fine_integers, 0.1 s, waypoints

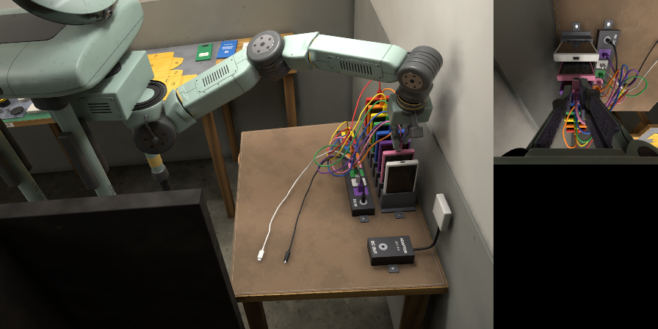R 862 30 970, -3 29 -95, -99 -13 0, 12. Base. Camera 720 -829 1665, -22 72 -66, 97 17 -15
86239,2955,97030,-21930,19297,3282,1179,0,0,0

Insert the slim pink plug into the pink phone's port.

86239,2939,96189,-21996,19360,3231,0,2,3,0
